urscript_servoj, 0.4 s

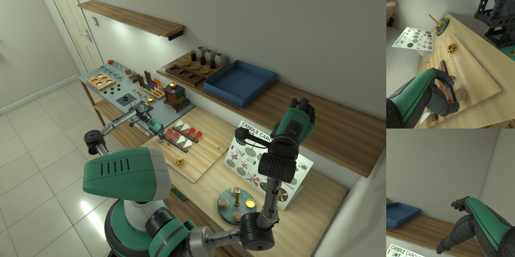R joints 128 39 -19 73 62 -96 25, 465 -303 676, 63 44 -64, 73 -4 68, 96, tips 15 -12 123, 21 106 124, 4 106 125, -13 107 122, -28 104 102. L joints 78 97 -70 89 130 -77 -96, 421 484 65, 18 3 -98, -17 99 0, 44, tips 14 -17 125, 24 -76 125, 7 -76 125, -10 -40 66, -22 -39 60. Torso joints 192. Base. Camera -23 -514 1133, 43 58 -70, 75 -66 -9
servoj([2.2341, 0.6822, -0.3368, 1.2740, 1.0892, -1.6786, 0.4284]) # right
rq_move(0) # right
set_thumb([0.015, -0.012, 0.123]) # right
set_index([0.021, 0.106, 0.124]) # right
set_middle([0.004, 0.106, 0.125]) # right
set_ring([-0.013, 0.107, 0.122]) # right
set_little([-0.028, 0.104, 0.102]) # right
servoj([1.3597, 1.6913, -1.2299, 1.5612, 2.2759, -1.3509, -1.6772]) # left
rq_move(138) # left
set_thumb([0.014, -0.017, 0.125]) # left
set_index([0.024, -0.076, 0.125]) # left
set_middle([0.007, -0.076, 0.125]) # left
set_ring([-0.010, -0.040, 0.066]) # left
set_little([-0.022, -0.039, 0.060]) # left
set_torso([0.192])
set_base([0.000, 0.000, 0.0000])

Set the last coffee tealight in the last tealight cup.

servoj([1.3527, 1.6906, -1.2362, 1.5673, 2.2689, -1.3356, -1.6797]) # left
rq_move(139) # left
set_thumb([0.015, -0.018, 0.125]) # left
set_ring([-0.010, -0.040, 0.065]) # left
set_little([-0.021, -0.039, 0.060]) # left
